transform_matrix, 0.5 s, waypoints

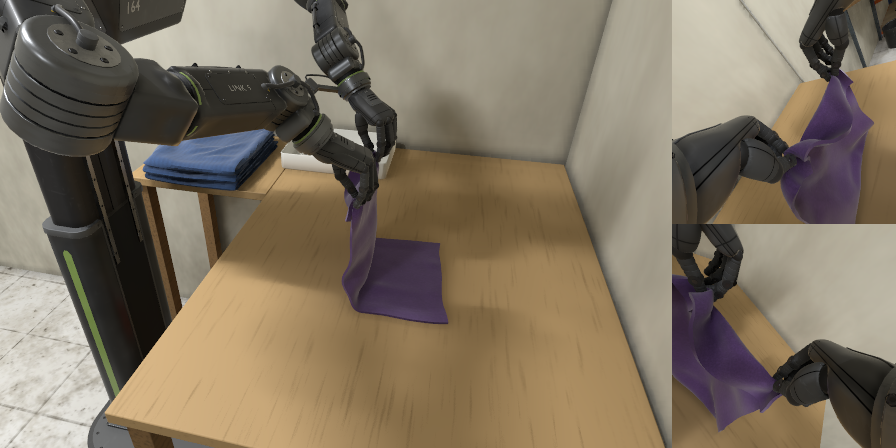R 486 -100 232, 11 3 -99, 96 25 12, 0, tips 15 40 103, 20 50 107, 5 45 105, -11 38 102, -23 40 92. L 486 69 232, 9 -6 -99, -85 51 -11, 0, tips 18 -40 102, 17 -52 106, 3 -46 105, -11 -42 102, -23 -44 92. Base. Camera 610 -766 612, -19 82 -54, 97 23 0
right matrix: -0.248 0.962 0.113 0.486 0.969 0.246 0.028 -0.100 -0.001 0.117 -0.993 0.232; gripper: 0.000; thumb: 0.015 0.040 0.103; index: 0.020 0.050 0.107; middle: 0.005 0.045 0.105; ring: -0.011 0.038 0.102; little: -0.023 0.040 0.092
left matrix: -0.512 -0.854 0.095 0.486 -0.859 0.509 -0.057 0.069 0.000 -0.111 -0.994 0.232; gripper: 0.000; thumb: 0.018 -0.040 0.102; index: 0.017 -0.052 0.106; middle: 0.003 -0.046 0.105; ring: -0.011 -0.042 0.102; little: -0.023 -0.044 0.092
base: 0.000 0.000 0.000

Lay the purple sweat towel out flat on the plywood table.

right matrix: -0.246 0.954 -0.172 0.319 0.969 0.240 -0.051 -0.099 -0.007 -0.180 -0.984 0.097; thumb: 0.019 0.073 0.079; index: 0.016 0.021 0.092; middle: 0.004 0.033 0.098
left matrix: -0.510 -0.846 -0.152 0.319 -0.860 0.502 0.091 0.071 0.000 0.177 -0.984 0.097; thumb: 0.019 -0.070 0.079; index: 0.016 -0.025 0.093; middle: 0.004 -0.036 0.099
